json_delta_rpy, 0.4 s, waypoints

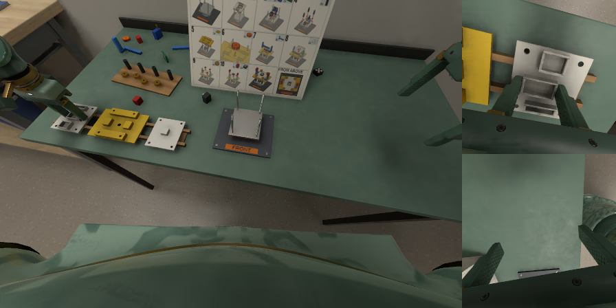R 387 -350 198, 1 0 -100, -100 5 -1, 110. L 495 523 33, 0 0 -100, 16 99 0, 49. Base. Head 2 64. Camera 176 2 423, 45 2 -90, 3 -100 0

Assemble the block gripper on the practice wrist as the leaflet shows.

{"right": {"position": {"x": 0.1, "y": 0.0, "z": -0.1}}, "left": {"position": {"x": -0.1, "y": 0.1, "z": 7.4}, "grip": 0.33}}
